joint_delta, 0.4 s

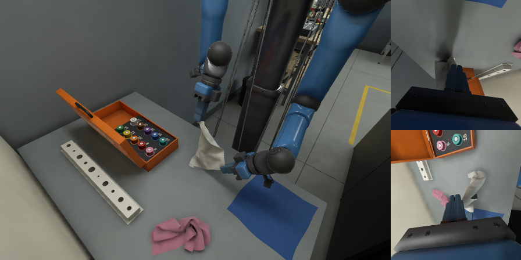R joints -41 -11 141 -16 -112 -57, 346 -61 266, 39 -1 -92, -92 1 -39, 1. L joints 6 -14 106 43 -91 -96, 365 92 110, 8 -67 -74, 99 0 10, 2. Torso joints 845. Base. Camera 772 252 701, -58 -44 -69, -63 77 4

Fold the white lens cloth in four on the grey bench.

R520480510508515487499 L467461636394483555498 B500500500
